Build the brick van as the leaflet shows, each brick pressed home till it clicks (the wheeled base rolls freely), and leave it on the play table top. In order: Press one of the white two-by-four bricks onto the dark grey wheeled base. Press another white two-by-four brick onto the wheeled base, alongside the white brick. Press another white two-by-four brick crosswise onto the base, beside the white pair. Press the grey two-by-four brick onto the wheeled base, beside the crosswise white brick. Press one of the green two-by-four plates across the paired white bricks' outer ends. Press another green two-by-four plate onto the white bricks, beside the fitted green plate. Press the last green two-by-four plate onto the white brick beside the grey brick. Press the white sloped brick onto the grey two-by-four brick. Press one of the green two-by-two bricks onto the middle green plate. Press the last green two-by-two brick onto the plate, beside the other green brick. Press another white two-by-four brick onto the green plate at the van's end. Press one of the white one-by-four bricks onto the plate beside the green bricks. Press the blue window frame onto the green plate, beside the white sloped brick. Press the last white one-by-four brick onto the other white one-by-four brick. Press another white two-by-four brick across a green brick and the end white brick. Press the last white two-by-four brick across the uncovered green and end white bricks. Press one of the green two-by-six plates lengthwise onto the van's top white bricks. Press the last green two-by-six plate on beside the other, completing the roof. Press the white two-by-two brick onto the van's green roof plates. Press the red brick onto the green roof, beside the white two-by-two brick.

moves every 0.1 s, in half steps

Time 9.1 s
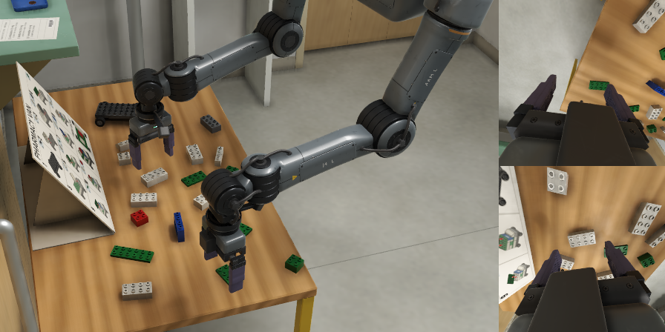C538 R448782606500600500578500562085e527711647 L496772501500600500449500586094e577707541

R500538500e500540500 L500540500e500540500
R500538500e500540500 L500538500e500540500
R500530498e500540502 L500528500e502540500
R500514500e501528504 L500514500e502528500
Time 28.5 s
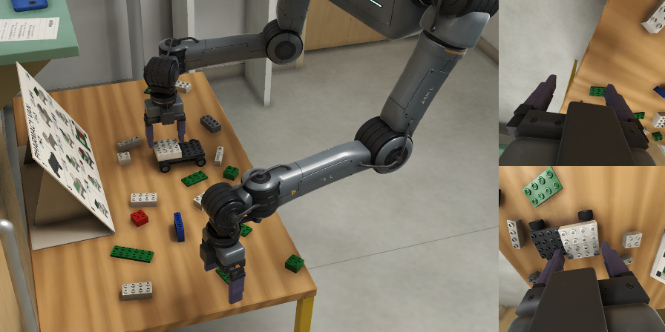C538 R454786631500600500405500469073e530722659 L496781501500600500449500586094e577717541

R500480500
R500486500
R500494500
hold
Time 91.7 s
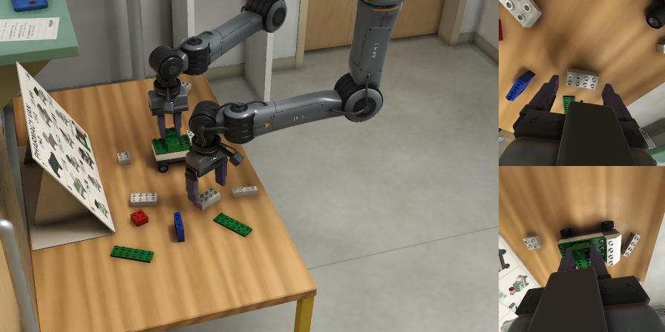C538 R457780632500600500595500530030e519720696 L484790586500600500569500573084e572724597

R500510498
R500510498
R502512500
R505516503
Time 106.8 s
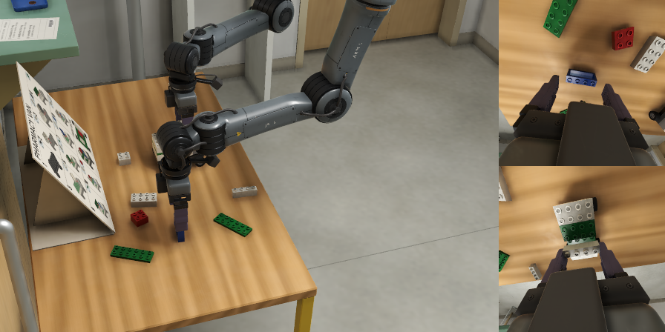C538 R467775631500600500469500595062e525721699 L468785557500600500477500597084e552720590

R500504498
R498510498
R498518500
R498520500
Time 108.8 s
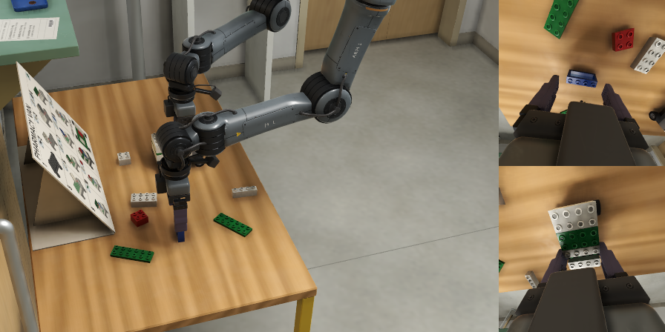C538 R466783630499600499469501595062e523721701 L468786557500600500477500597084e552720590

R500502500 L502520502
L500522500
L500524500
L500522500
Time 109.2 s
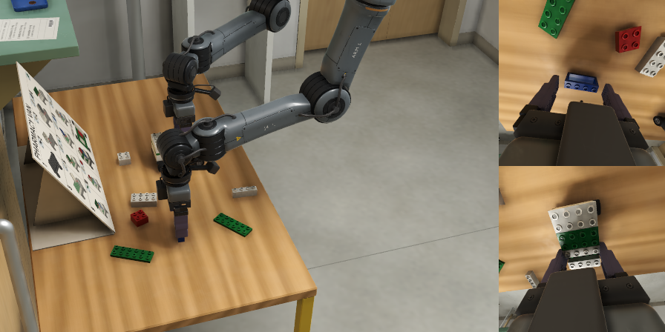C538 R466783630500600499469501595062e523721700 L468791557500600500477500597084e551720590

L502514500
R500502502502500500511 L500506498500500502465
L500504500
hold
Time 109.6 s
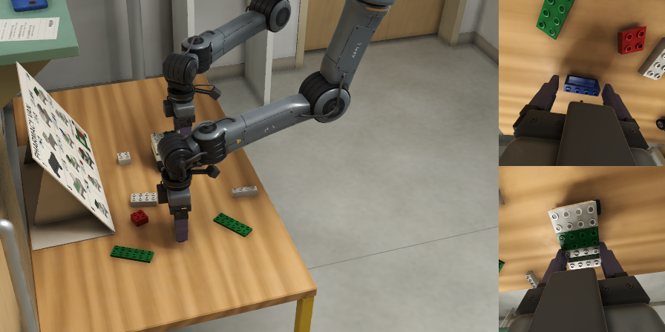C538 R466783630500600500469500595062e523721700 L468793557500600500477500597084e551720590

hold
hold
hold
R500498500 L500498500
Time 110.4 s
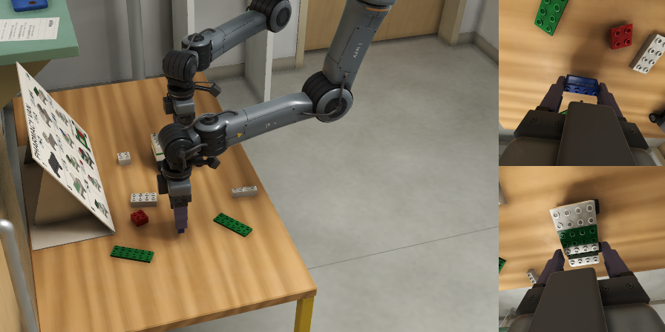C538 R466780630500600500469500595073e523721700 L468787562499600500477500597063e553721592

R500478508500502500500 L501454598
R498482519500504500479 L500454613500496500500
R495490544500510500500 L500454621
R493496571500516500500 L500458621502496500500
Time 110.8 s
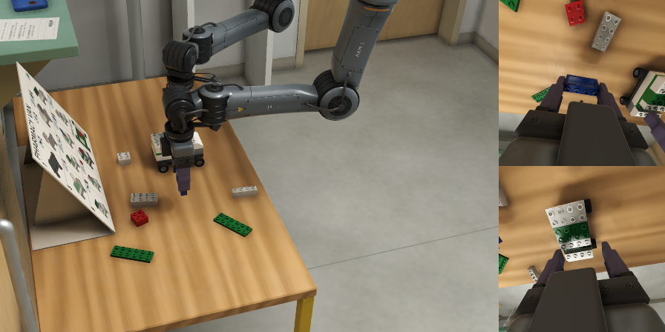C538 R465776633500600500472500596073e526722702 L468778582500600499474501597063e558722596

R491502598500524500500 L501464623502496500500
R489506615500528500500 L501470623502496500500
R488512623502530500500 L500480619
R487516624502530500500 L498490611500496500500
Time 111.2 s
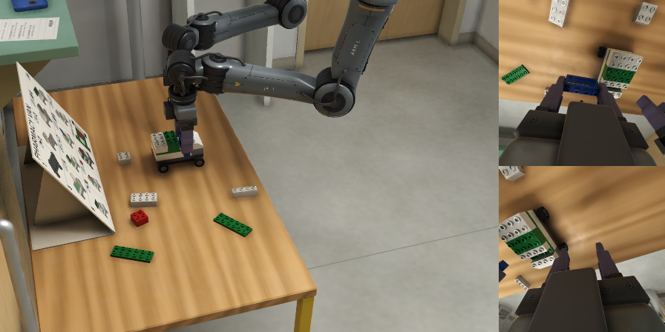C538 R463777659500600500493500600052e536724712 L468770613500600500472500596063e557722599

R487518624500530500500 L498498593
R487522624500530500500 L500504572
R488524621502528500500 L501508549502498500500
R488524621502528502500 L500508529
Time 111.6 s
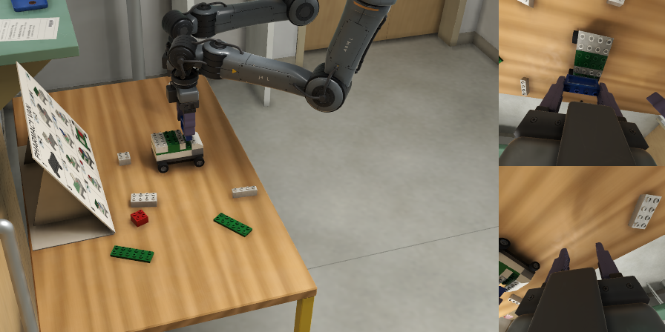C538 R460781687501600500516500599052e545723717 L468771629500600500469500595063e554721603

R485524618500530502500 L499506513
R488526613500528500500 L501504504
R490524594500522500500
R492520574502518502500
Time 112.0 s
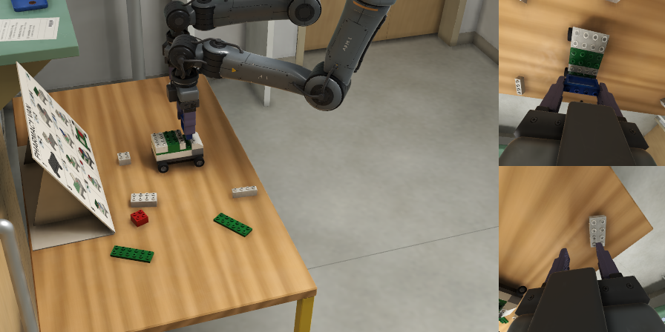C538 R457787712500600499536501593052e547723716 L468771631500600500469500595063e554721604

R494516548502512500500
R496512530500508500500
R497510513
hold
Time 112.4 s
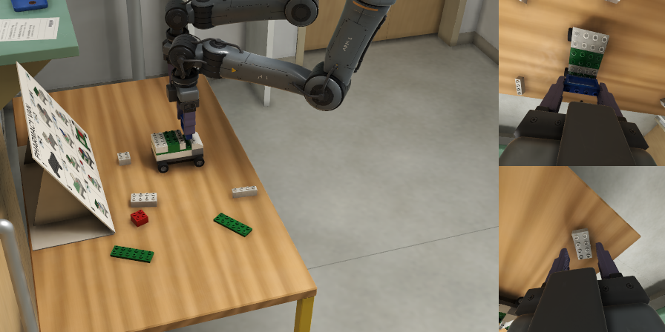C538 R456790719500600499542500591052e546723716 L468771631500600500469500595063e554721604

hold
hold
hold
L500502500
L500504500500502500500
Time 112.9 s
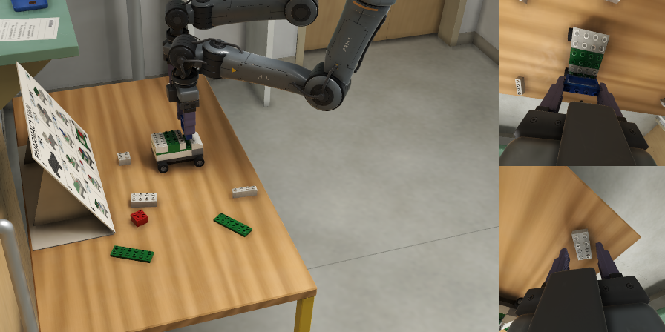C538 R456790720500600500542500591052e546723716 L468772631500600500469500595063e554721604

L500506500
L500510500
L500512500
L500512500
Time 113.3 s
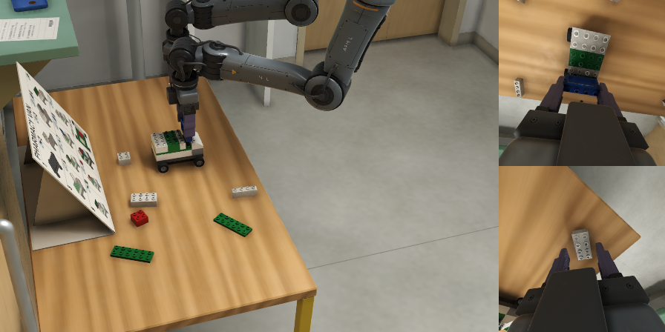C538 R456790720500600500542500591052e546723716 L468773631500600500470500595063e554721604

L498508498
L496506499
L496508499
L498512498
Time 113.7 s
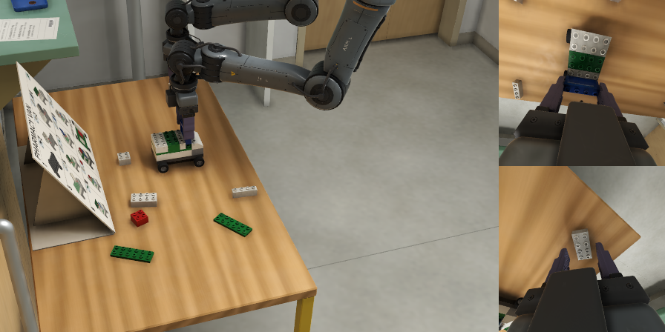C538 R456790720500600500542500591052e546723716 L467775631500600500470500595063e554721605

L498514498
L500514500
L502514500
L506516499
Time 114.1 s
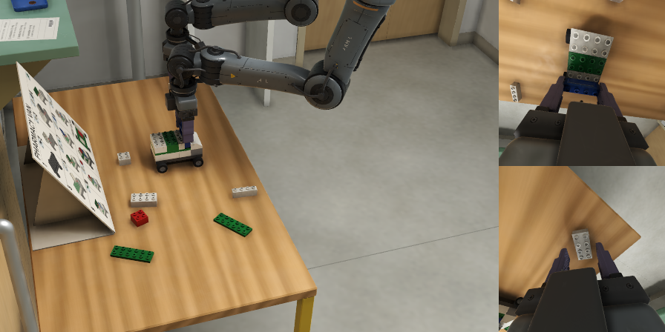C538 R456790719500600500542500591052e546723716 L467778631499600501470499595063e554721605

L514524497
L516524497
L513524495
L513526495
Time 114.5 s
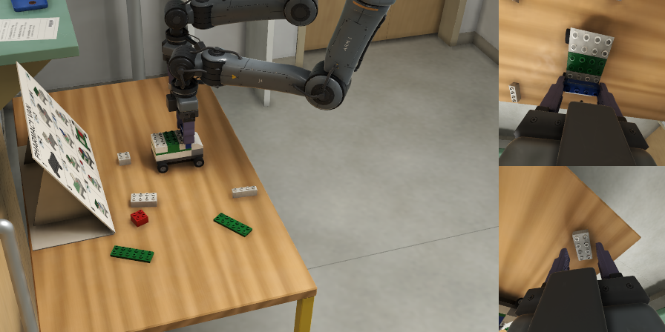C538 R456790720500600500542500591052e546723716 L467779631499600500470500595063e555721605

hold
hold
hold
L505514497
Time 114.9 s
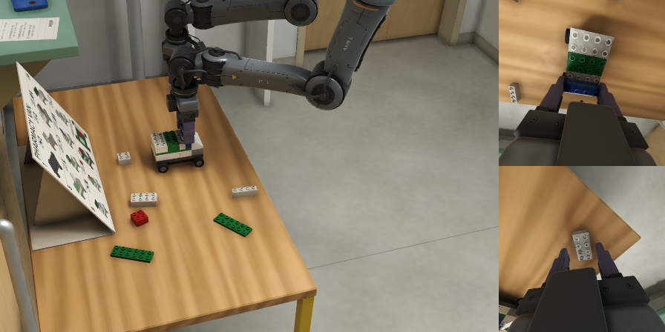C538 R456790720500600500542500591052e546723716 L468779631499600500470499595063e555721605

L502504498500500498511
L500502500
hold
R500500500
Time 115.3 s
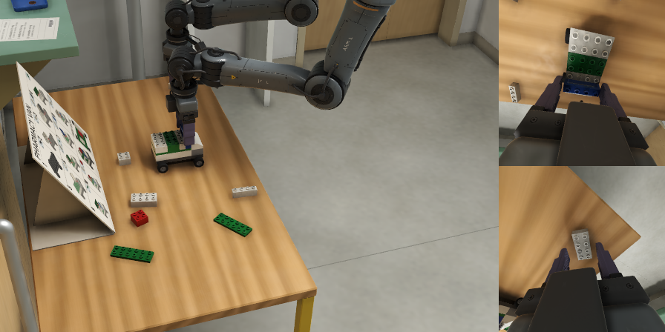C538 R456790719500600500542500591052e546723716 L467779631500600500470500596074e554721605

L500498500
L500486500
L500474500
L503468497500504500500
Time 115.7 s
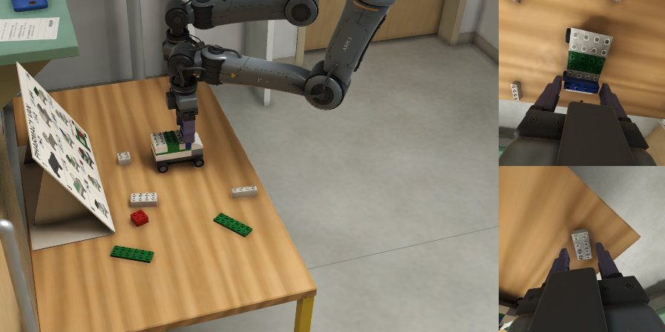C538 R456790720500600500542500591052e546723716 L467776631500600500470500595074e554721605

L508466492500510500511
L524474478498526500500
L537488465500544500500
L551502454500562498500
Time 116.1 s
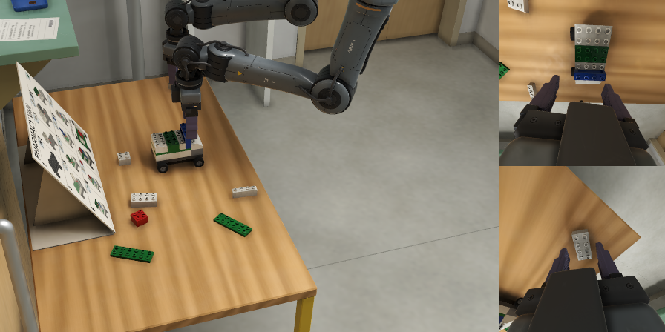C538 R456790720500600500542500591052e546723716 L472770626499600500490500599085e559722602

L560512446500572498500
L563520443500576500500
L565526443500578500500
L565532443500578500500
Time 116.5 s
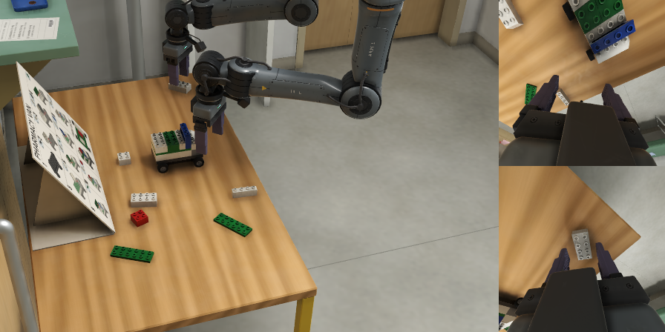C538 R456790720500600500542500591052e546723716 L486774614500600500546500589085e576724600

L563536443500578500500
L561538443500576500500
L560538446500572500500
L550536456498560500500
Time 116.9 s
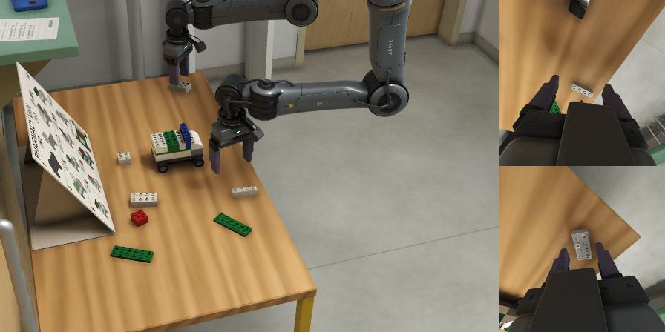C538 R456790720500600500542500591052e546723716 L498781603500600501584500554085e589722602

L539534465498546500500
L525530476500532500500
L513524487500520500500
L507516494
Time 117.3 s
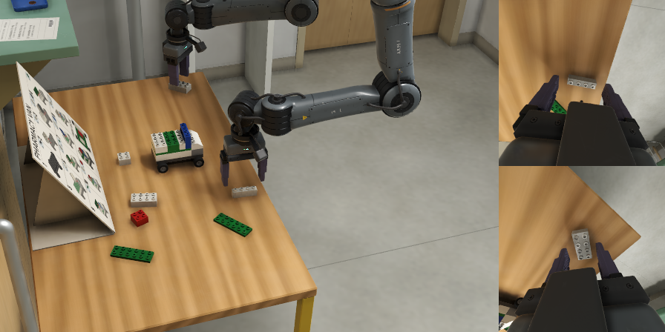C538 R456790720500600500542500591052e546723716 L506789596500600500597500523085e594721599

L502508498500502500500
L500504500
hold
hold
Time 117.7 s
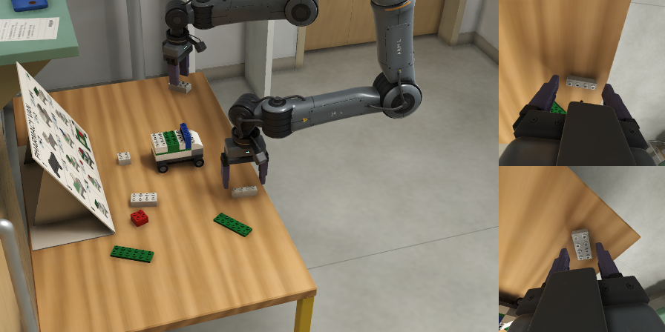C538 R456790720500600500542500591052e546723716 L507790596500600500597500522085e594721598

hold
L500510500
L500520502
L500526502
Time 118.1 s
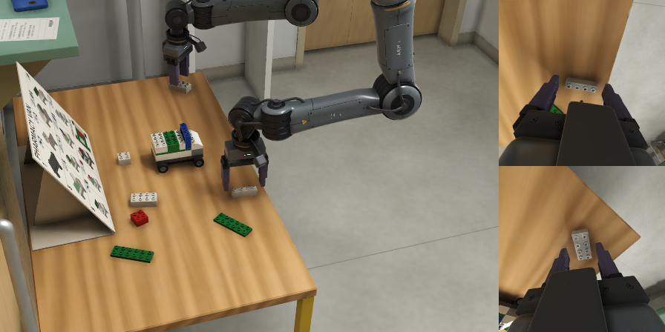C538 R456790720500600500542500591052e546723716 L507793596500600500597500522085e594722597

L500526502500502500500
L500520500
L498512500500500500465
hold
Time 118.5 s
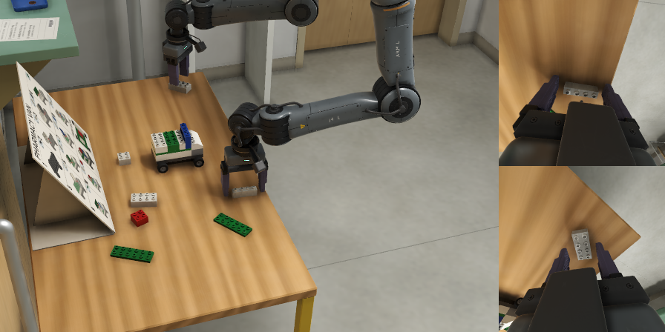C538 R456790720500600500542500591052e546723716 L507797596500600500598500522085e593722594

hold
hold
hold
hold
L500498500
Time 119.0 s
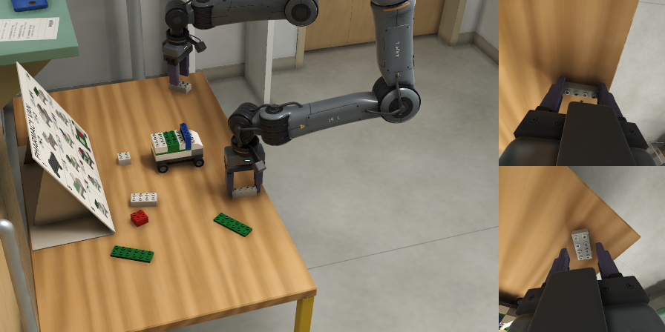C538 R456790720500600500542500591052e546723716 L507797596500600500598500522062e593722594

L497486503500496500500
L490470508500488500500
L474456520500472500500
L456448532500456500500
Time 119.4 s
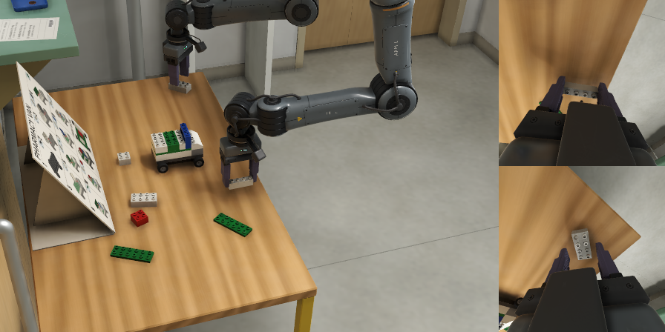C538 R456790719500600500542500591052e546723716 L504791598500600500595500533062e592722597

L440442542500440500500
L429440549500428500500
L426442553500424500500
L426444555500422500500
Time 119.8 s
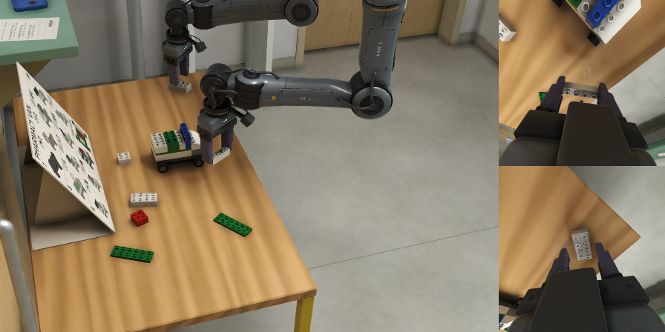C538 R456790720500600500542500591052e546723716 L487777610500600500560500580062e579724600

L426450555500422500500
L424460554502422500500
L425474551502424500500
L431484550500430500500
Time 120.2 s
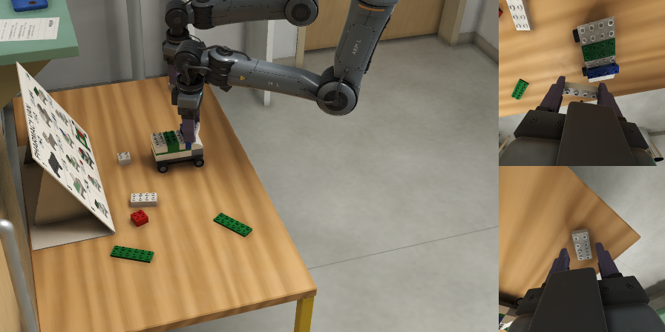C538 R456790720500600500542500591052e546723716 L472769620500600500511500599062e560723601

L444496541500440500500
L456504532500452500500
L470508523500468502500
L483510514500482502500
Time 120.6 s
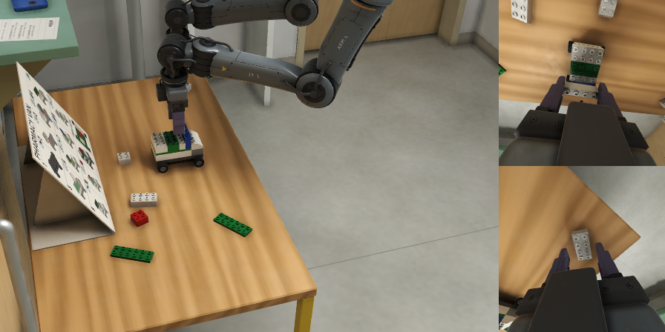C538 R456790720500600500542500591052e546723716 L462770628500600500473500596062e549720604

L493508506500490500500
L496504501
hold
L500502500
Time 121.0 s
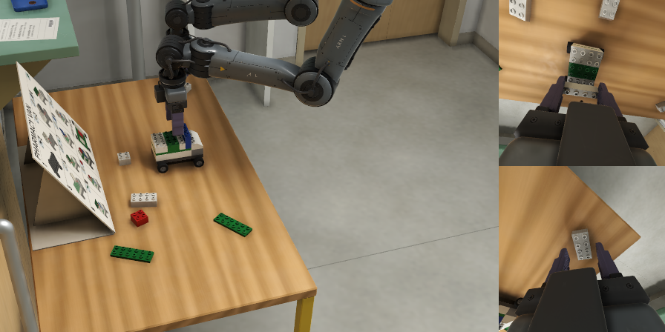C538 R456790720500600500542500591052e546723716 L461771629500600500470500595062e548719605

hold
hold
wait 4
L502504500
L502512500500502500500
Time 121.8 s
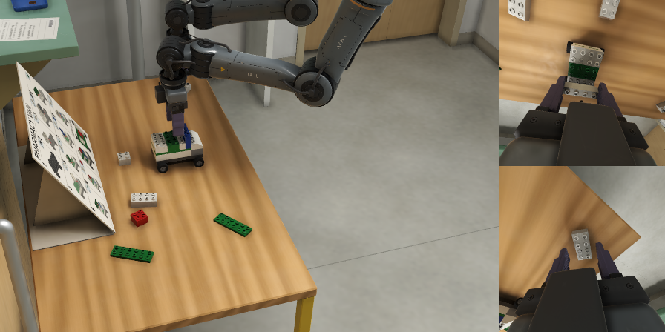C538 R456790720500600500542500591052e546723716 L461771629500600500470500595062e548719605

L500518500
L500518502
L502516502
L504512501
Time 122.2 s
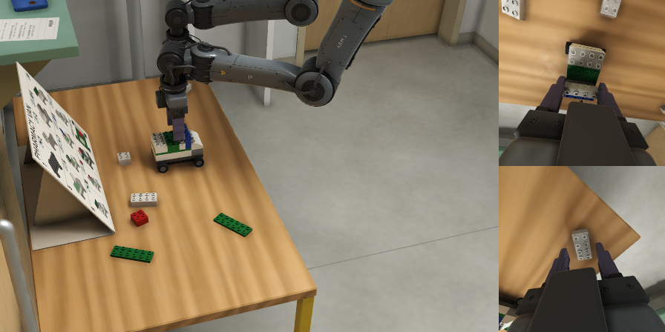C538 R456790720500600500542500591052e546723716 L461775629500600500471500596062e548719606

L504510501
L504510499
L504510499
L504512499
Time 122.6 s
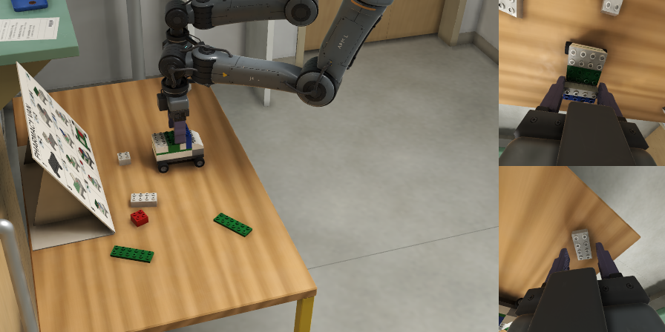C538 R456790720500600500542500591052e546723716 L462777629500600500471500596062e549720606

L506516499
L512522497
L516526497
L513526495
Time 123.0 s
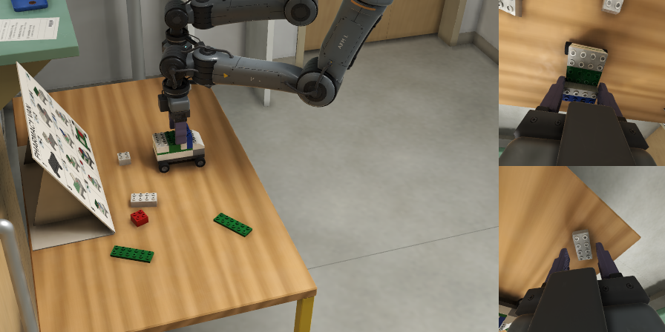C538 R456790720500600500542500591052e546723716 L463778629500600500471500596062e550720606

hold
hold
hold
hold
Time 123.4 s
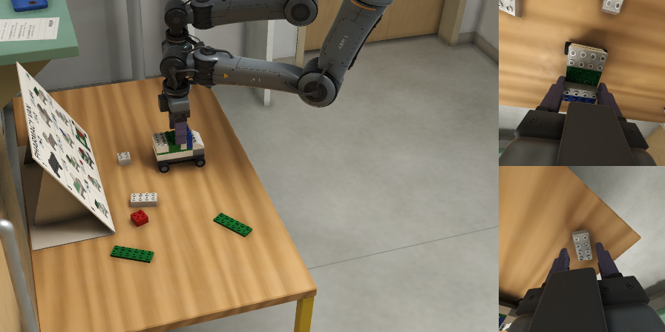C538 R456790720500600500542500591052e546723716 L462778629499600500471500596062e550720606

hold
hold
hold
hold
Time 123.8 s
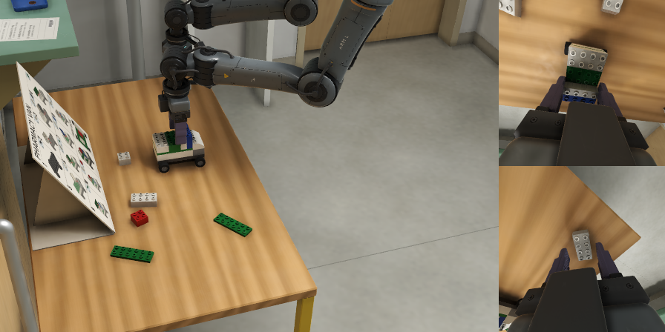C538 R456790720500600500542500591052e546723716 L463778629499600500471499596062e550720606

hold
R504510501 L505514497
R504522501 L502504500
R502528502 L500500500
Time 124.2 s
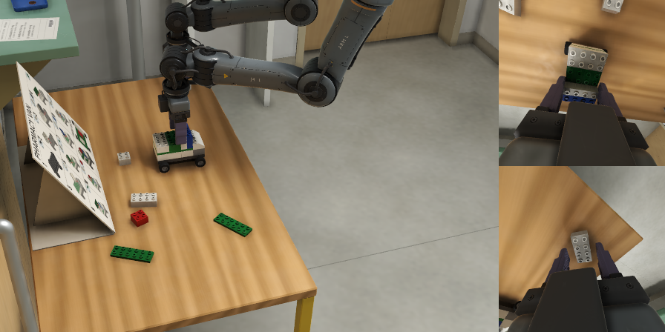C538 R456793720500600500542500591052e545723716 L463778629500600500471500596062e550720606

R500526500e491500516
R500520500e493498516
R498512502500500500465e497498507 L500500500498500500511
R500506498
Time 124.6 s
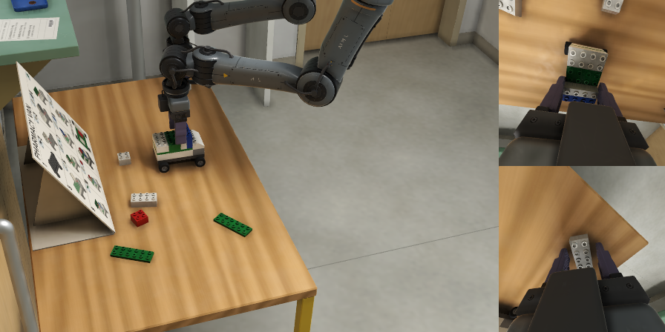C538 R456797720500600500542500591052e544723719 L462778629500600500471500596062e550720606

hold
hold
hold
hold
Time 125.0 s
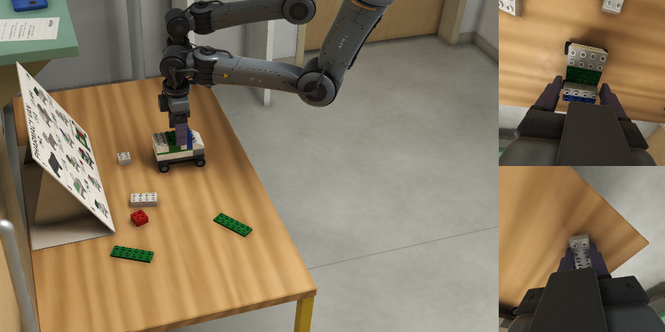C538 R456797720500600500542500591031e544723719 L463778629500600500471500596073e550720606

hold
hold
R500498500
R501486494500498500500 L500490500
R500472484500496500500 L500478498
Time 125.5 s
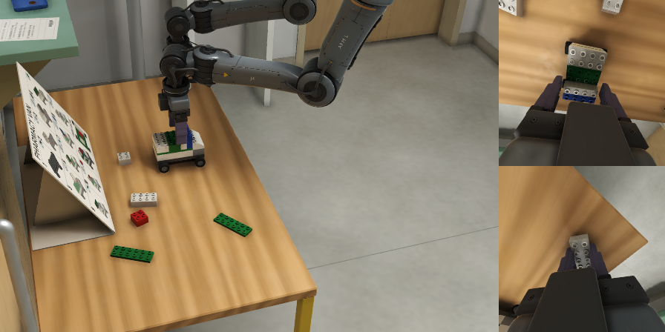C538 R456796719500600500541500591030e544723718 L463777629500600500471500596073e550720606

R499464457500490500500 L497470495500504500500
R496460427500484500500 L495468489500512500503
R494458401500478500500 L490472474500528500500
R495458384500472500500 L482480457500548500500
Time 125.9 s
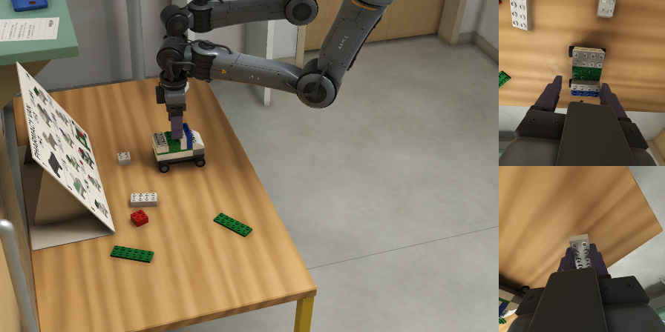C538 R456786701500600500528500596030e544723717 L461770625500600500487500599073e549720604

R495458376500470500500 L475490442500566500500
R495458374500470498500 L470498431500578500500
R495458374500472498500 L469508425500584500500
R495462374498472500500 L469516425500584500500
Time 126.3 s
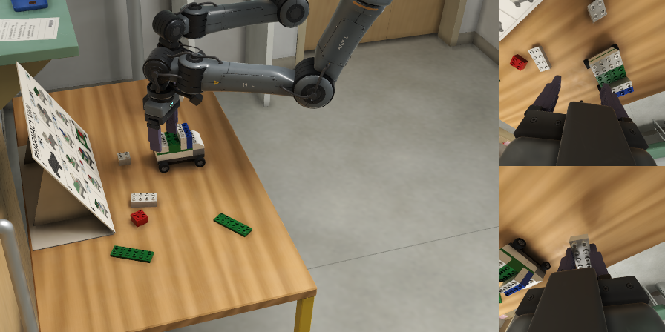C538 R455776673500600501506499600030e537724714 L454771609500600500545500589076e546718602

R495468376498470500500 L469526427500584500500
R495470376500470500500 L469536427500584500500
R494476379500472500500 L469542427500582500500
R495482386498474498500 L470544431498578500500
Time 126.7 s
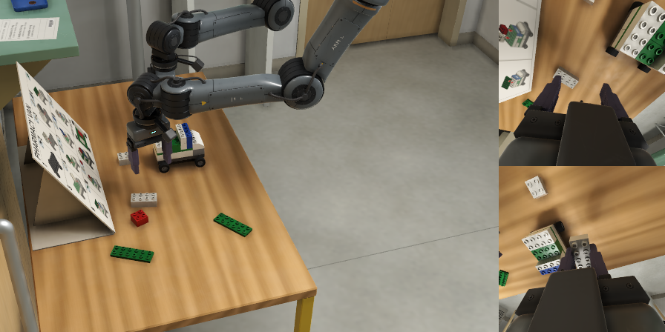C538 R454771650500600501486499599030e525722704 L449778595500600500586500551076e537715596

R497490404498478498500 L477544444500566500500
R498498425500482500500 L484542456500552500500
R497504451500488500500 L489538470500534502500
R500504471498494500500 L492532483500520502500
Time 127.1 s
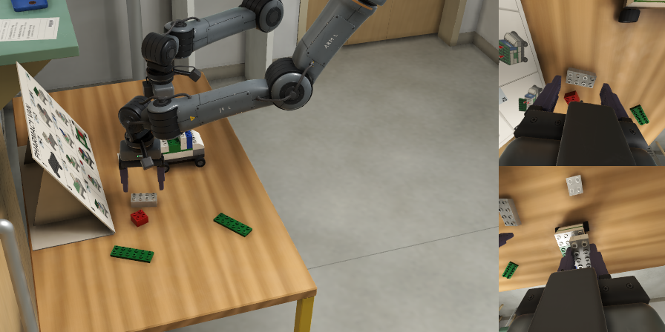C538 R453770632500600501472499596030e517719695 L444787585500600500599500512076e530710586

R501504487 L497522495
R501504496500498500500 L498510498500502500500
R498504500 L500504500
hold
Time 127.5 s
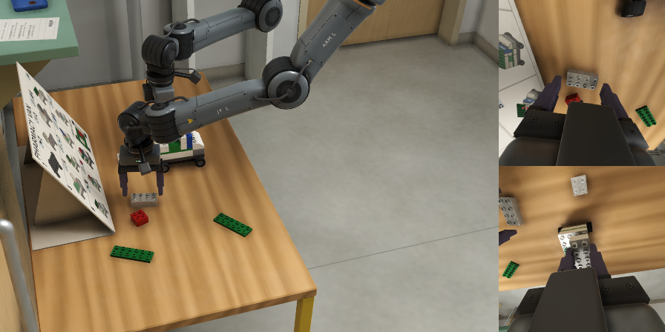C538 R453771630500600500470500596030e516718694 L444790584500600500600500508076e528708585

R500500502
hold
L500500500
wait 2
R500502500500502500500
R500504500
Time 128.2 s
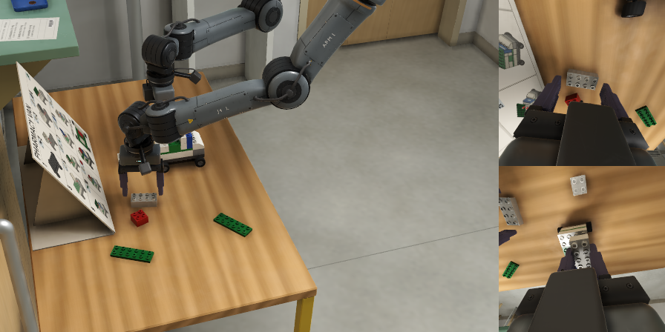C538 R453771630500600500471500596030e516718694 L444790584500600500600500509076e528708585

R500510500
R500518500
R502518502
R502514502
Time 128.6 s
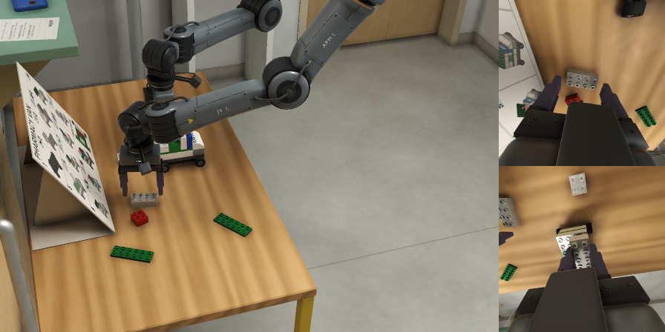C538 R453774631500600500471500596030e516718695 L444790584500600500600500509076e528708585

R504512501
R504512499
R502510500
R502510502
